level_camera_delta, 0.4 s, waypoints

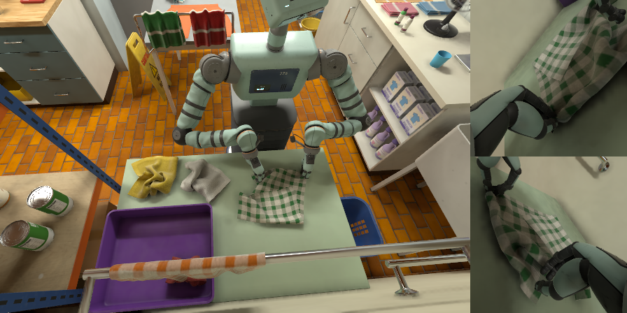R 105 851 397, 2 100 -4, 45 -5 -89, 11, tips 13 28 104, 18 51 105, 3 51 105. L 311 863 419, 1 100 1, 3 -1 100, 0, tips 13 -37 102, 15 -48 105, 4 -47 104. Base. Camera 1716, 1 86 50, 100 -1 0

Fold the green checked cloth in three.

R499502501499503500515t500493500i500508501m500508500 L501501500501500500500t503479489i501517492m500505497 B501500500
